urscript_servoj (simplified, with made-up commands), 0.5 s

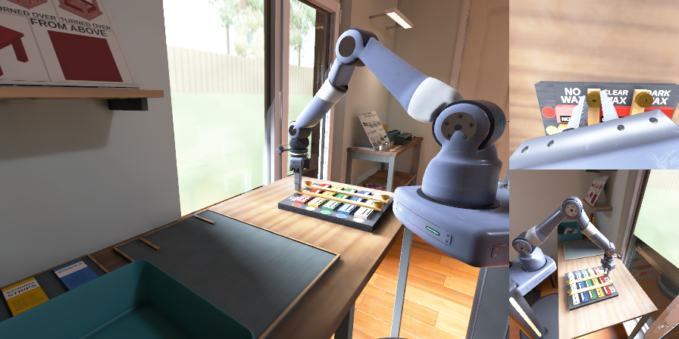R joints 57 60 74 0 46 -33, 344 -440 62, 0 0 -100, -40 -91 0, 25. Torso joints 578. Base. Camera 589 591 395, -7 -97 -24, -100 7 -1
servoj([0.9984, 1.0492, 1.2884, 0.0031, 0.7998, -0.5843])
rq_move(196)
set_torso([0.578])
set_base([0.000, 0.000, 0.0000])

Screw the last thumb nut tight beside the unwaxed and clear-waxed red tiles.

servoj([0.9989, 1.0503, 1.2887, 0.0090, 0.8004, 0.5744])
rq_move(220)
set_base([0.000, 0.000, -0.0004])
